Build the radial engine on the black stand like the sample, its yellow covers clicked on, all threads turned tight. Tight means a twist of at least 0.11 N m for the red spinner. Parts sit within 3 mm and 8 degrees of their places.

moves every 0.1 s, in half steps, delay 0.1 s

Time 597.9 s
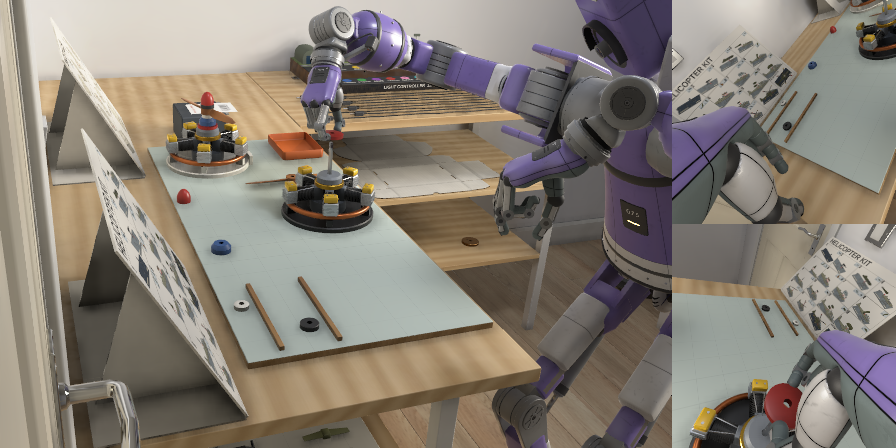C525 R504626613519598492463500407024t517520607i517573607m506545563r490543555e561602674 L569614497500600500598500480018t515475625i515430626m506456574r490460566e658575457

hold
hold
R500502500502502501500
R500506500504502500500
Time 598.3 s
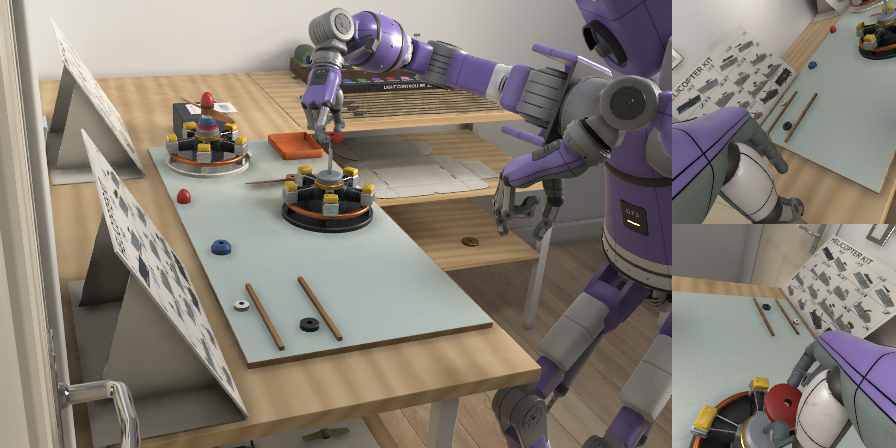C525 R504626613519598493463500407024t516520607i516574608m506545562r490543555e561602674 L569614497500600500598500480018t515475625i515430626m506456574r490460566e658575457

R502508501505502498500
R500510500
R500512500
R500512500
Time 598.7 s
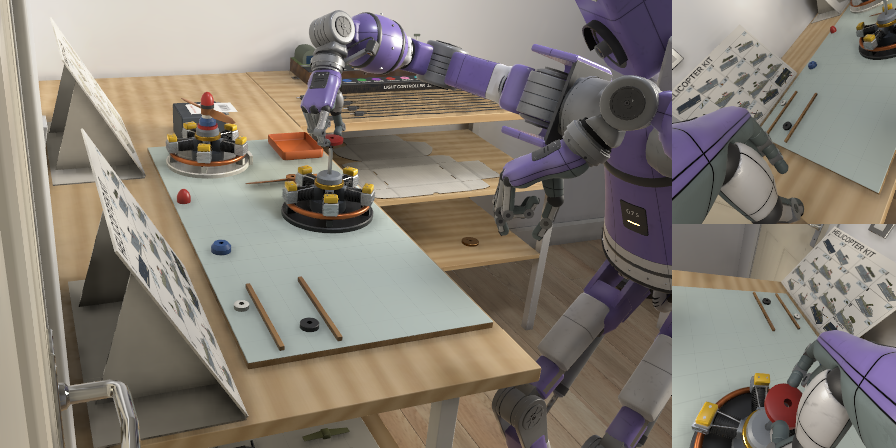C525 R504628613520598495462503408024t516520607i516574608m506545562r490543555e561602674 L569614497500600500598500480018t515475625i515430626m506456574r490460566e658575457

R500508500
R500504500
hold
hold
R500508500
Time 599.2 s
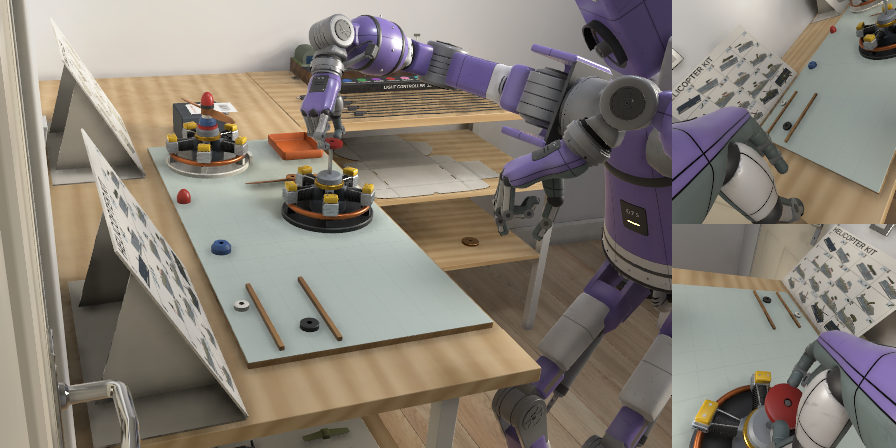C525 R504630613520598495462503408024t516520606i516574608m506545562r490543555e562602674 L569614497500600500598500480018t515475625i515430626m506456574r490460566e658575457

R500514500
hold
R500504500
Ri501493498r500500501
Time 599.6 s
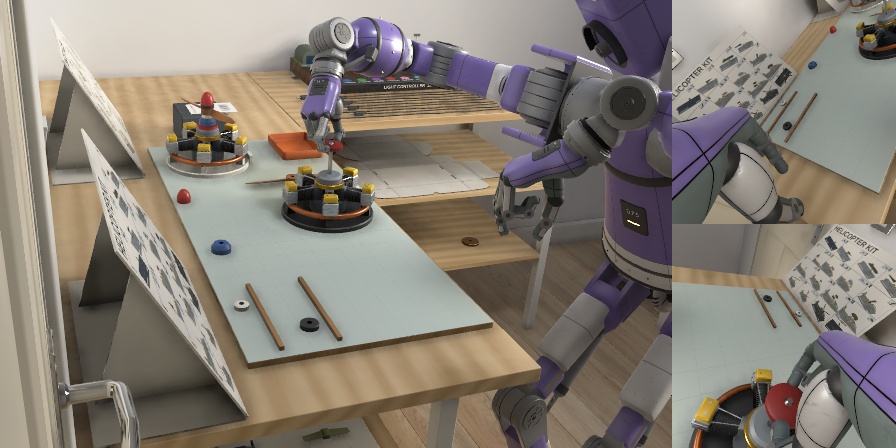C525 R504631613520598495462503408024t516520606i516574608m506545562r490543555e562602674 L569614497500600500598500480018t515475625i515430626m506456574r490460566e658575457

Rt500506499i501492497
R500502500t500504499i501494498
R500514500
R500530500
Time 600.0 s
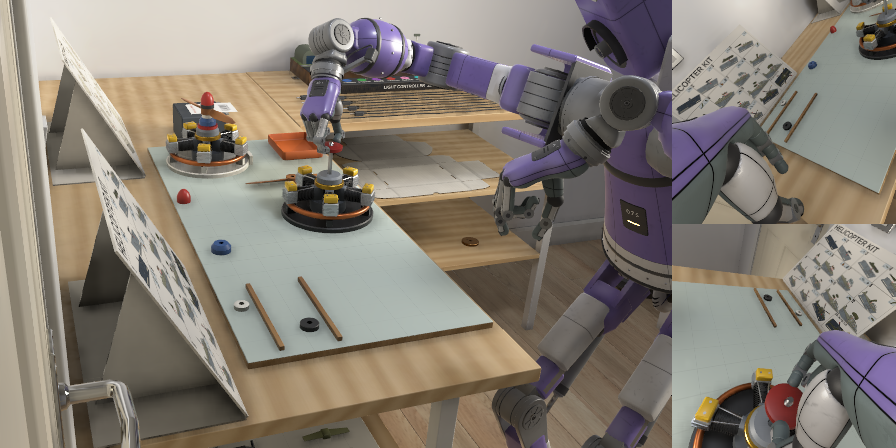C525 R504632613520598495462503408024t516520607i516573608m506545562r490543556e562602674 L569614497500600500598500480018t515475625i515430626m506456574r490460566e658575457

R500546500
R500554500
R500546500
R500528500
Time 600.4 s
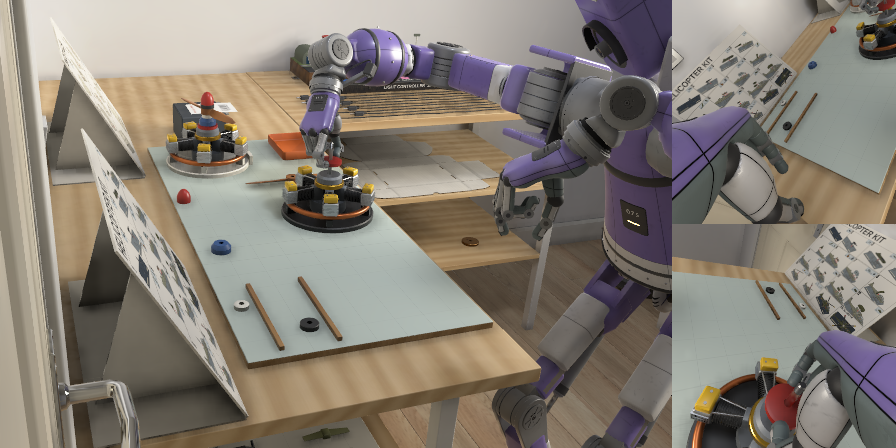C525 R504640613520598495462503408024t516520607i517573608m506545562r490543556e563602675 L569614497500600500598500480018t515475625i515430626m506456574r490460566e658575457

R500514500
hold
hold
hold
